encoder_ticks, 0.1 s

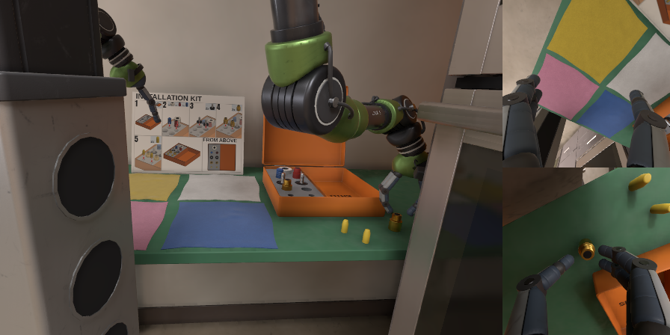R joints 38 10 81 -30 -70 -121, 428 -549 61, 0 8 -100, 3 100 8, 36, tips 0 -27 146, 12 26 147, -12 26 147. L joints 4 -6 127 29 -92 139, 442 193 233, 0 0 -100, 70 -71 0, 126, tips 0 75 145, 12 -74 147, -12 -74 147. Torso joints 766. Base. Camera -312 -287 343, 95 16 -27, 18 -98 5
2481,2158,2970,1708,1249,666,36,0,-27,146,12,26,147,-12,26,147,2095,1980,3498,2379,998,3634,126,0,75,145,12,-74,147,-12,-74,147,766,0,0,2048

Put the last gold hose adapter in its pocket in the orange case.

2480,2160,2932,1699,1282,688,36,0,-27,146,12,26,146,-12,26,147,2095,1980,3498,2379,998,3634,126,0,75,145,12,-74,147,-12,-74,147,766,0,0,2048
